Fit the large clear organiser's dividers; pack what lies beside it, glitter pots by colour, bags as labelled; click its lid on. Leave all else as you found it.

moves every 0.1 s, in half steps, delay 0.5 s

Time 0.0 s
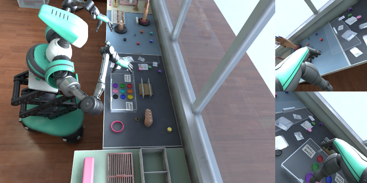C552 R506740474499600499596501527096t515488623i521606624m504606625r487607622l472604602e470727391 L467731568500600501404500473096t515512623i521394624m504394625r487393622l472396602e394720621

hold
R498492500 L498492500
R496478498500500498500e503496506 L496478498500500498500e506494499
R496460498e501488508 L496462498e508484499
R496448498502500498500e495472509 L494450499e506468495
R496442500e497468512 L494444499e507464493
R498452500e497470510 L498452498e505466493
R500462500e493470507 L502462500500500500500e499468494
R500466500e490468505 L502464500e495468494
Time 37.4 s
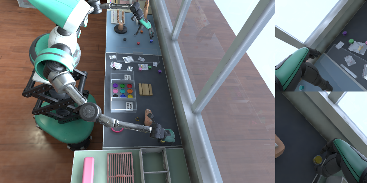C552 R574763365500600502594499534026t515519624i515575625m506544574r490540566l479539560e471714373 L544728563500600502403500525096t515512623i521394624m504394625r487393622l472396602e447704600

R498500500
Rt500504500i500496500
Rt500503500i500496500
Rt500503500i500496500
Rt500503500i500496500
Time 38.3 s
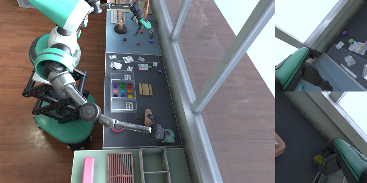C552 R574763365500600502594499534017t515525624i515570625m506543574r490540566l479539560e471714373 L544728563500600502403500525096t515512623i521394624m504394625r487393622l472396602e447704600

R500462502t501511497i501490497m500500497l501500497
R495436507500496500500t501510498m500500497r500500497
R488418517500492500500i501490498m500500497r500500497l501501497 L498500500
R479412534500490500500m500500497r500500497
R468418549500490502500m500500497l500500498
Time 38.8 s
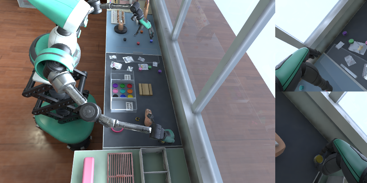C552 R574763365500600502594499534015t515526624i515568625m506543574r490540566l479539560e471714373 L544728563500600502403500525096t515512623i521394624m504394625r487393622l472396602e447704600

R458432562500488502500m500500497r500500497l500500498
R451446573500488500500e465490467
R447462581502488500500m500500497r500501497l500501498e463492469
R444474586502488502500
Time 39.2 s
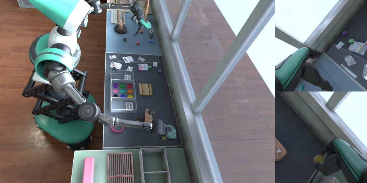C552 R573751367500600501593499537013t515527624i515567625m506543571r490540563l479540557e470710370 L544728563500600502403500525096t515512623i521394624m504394625r487393622l472396602e447704600

R444484588502488502500m500500497r500501498l500501498
R442492588502490502500
R442500588502490500500
R442508588500488500500m500501499r500501499l500501499
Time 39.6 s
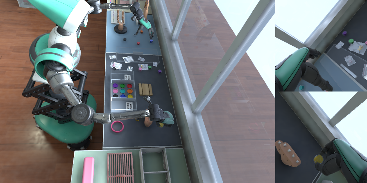C552 R565736379500600500590500545013t515527624i515567625m506544567r490540559l479540554e463707364 L544728563500600501403499525096t515512623i521394624m504394625r487393622l472396602e447704600

R444514588500488502500
R444518588502488502500
R444526586502488502500m500501500r499501499
R446532583500488502500e498506500
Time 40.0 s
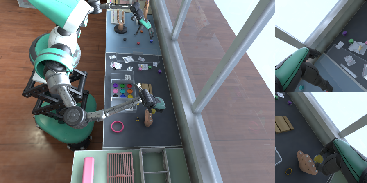C552 R553732397500600500586500552013t515527624i515567625m506544564r490541557l478541552e457707359 L544728563500600501403500525096t515512623i521394624m504394625r487393622l472396602e447704600

R447540581502488500500
R449548575502488500500
R456562564500488502500
R465568552500490500500
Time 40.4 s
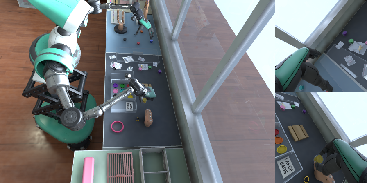C552 R541734416500600499581500558014t515527624i515567625m506544563r490542556l478542551e454708358 L544728563500600501403500525096t515512623i521394624m504394625r487393622l472396602e447704600

R479562532502492500500
R491548513
R498524502
hold
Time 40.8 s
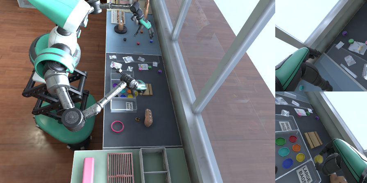C552 R529745435500600499575501566014t515527624i515567625m506545563r490543556l478542551e455712359 L544728563500600501403500525096t515512623i521394624m504394625r487393622l472396602e447704600

R500500500
hold
hold
R498502498
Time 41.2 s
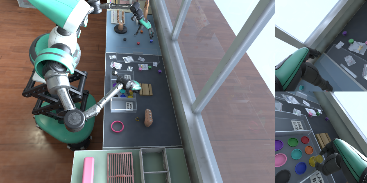C552 R525757441499600500572501569014t515527624i515567625m506545563r490543556l478542551e454716360 L544728563500600501403500525096t515512623i521394624m504394625r487393622l472396602e447704600

R496506498
R496510498
R498512500
R500512500
R500512500
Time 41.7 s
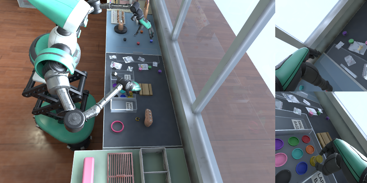C552 R525758441499600500572501569014t515527624i515567625m506545563r490543556l478542551e454716360 L544728563500600501403500525096t515512623i521394624m504394625r487393622l472396602e446704600

R500510500
R500508500
hold
hold
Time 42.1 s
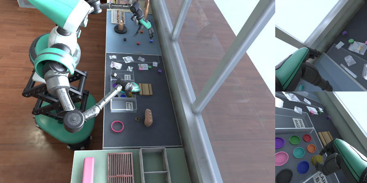C552 R525760441499600500572501569014t515527624i515567625m506545563r490543556l478542551e453716360 L544728563500600501403500525096t515512623i521394624m504394625r487393622l472396602e446704600

hold
Rt501505499i501495499
R500498500t499500500i500499500
Rt500499500i500501500
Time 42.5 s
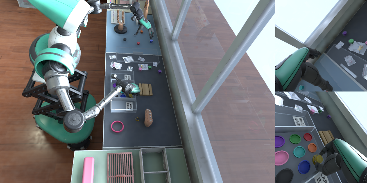C552 R525762441499600500572501569014t515527624i515567625m506545563r490543556l478542551e453717360 L544728563500600502403500525096t515512623i521394624m504394625r487393622l472396602e446704600

R500498500t500498500i500502500
Rt500498500i500502500
Rt500498500i500502500
Ri500502500
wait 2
Ri500501500
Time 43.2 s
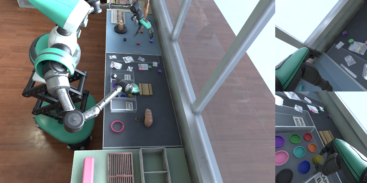C552 R525762441499600500572501569017t515525624i515568625m506545563r490543556l478542551e453717360 L544728563500600501403500525096t515512623i521394624m504394625r487393622l472396602e447704600

Li499500500m500513500r500505501
Li497500500m500539491r500528499l501515506
Li495500500m501557468r501560478l505546502
Li495500500m502548453r502560452l507564478
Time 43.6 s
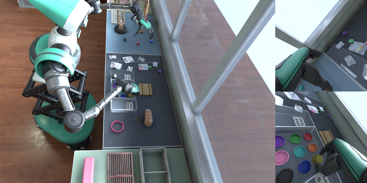C552 R525762441499600500572501569019t515524624i515570625m506545563r490543556l478542551e453717360 L544728563500600501403500525096t515512623i521394624m504394625r487393622l472396602e447704600

Lm502525459r504537447l506549454
Ll503522458
Rt500499500m500499503r500499502l500499501 Lm501501492l500502477
Rm500499507r500498506l501498505 Lm500500498r500499497l500499493
Rm500498507r500499505l500499503 Lr500499499l500499497
